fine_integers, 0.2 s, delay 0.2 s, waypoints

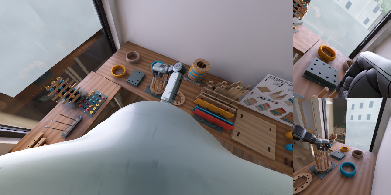R 655 -10 994, 14 20 -97, 55 79 25, 0, tips 27 53 97, 23 58 149, 7 52 90, -14 49 80. Base. Head 5 64. Camera 89 6 1712, 44 4 -90, 9 -100 0
65482,-1027,99370,9131,29025,3662,0,2690,5301,9682,2305,5822,14918,747,5224,8992,-1375,4877,8025,0,0,0,943,11191

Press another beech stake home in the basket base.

62351,-593,99478,9187,29075,3501,0,2707,5259,9712,2316,5716,14912,740,5242,9038,-1337,4851,8033,-2,0,-1,942,11189
